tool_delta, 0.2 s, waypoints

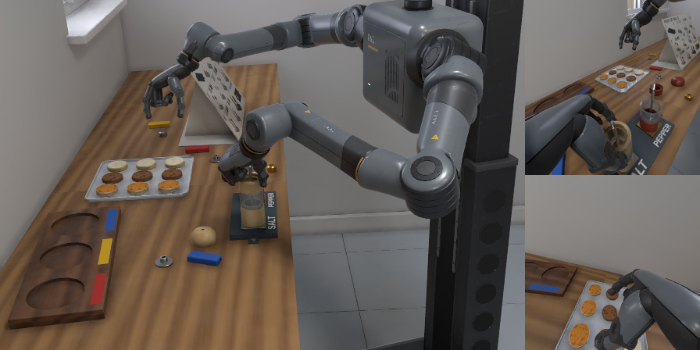R -289 567 1707, -3 91 -42, -98 5 17, 45, tips 17 5 124, 27 88 125, 6 44 75, -13 40 66. L -67 633 1398, 21 91 36, 92 -5 -40, 32, tips 16 -12 124, 26 -76 125, 6 -45 63, -14 -43 56. Base. Camera 1610, -2 41 91, 100 6 0

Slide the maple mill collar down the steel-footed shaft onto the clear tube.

R498497502500500499500t500500500i500500500m500500499r500500499 L499500501500500500485t502489499i499510498m500500501r500500500 B500500500
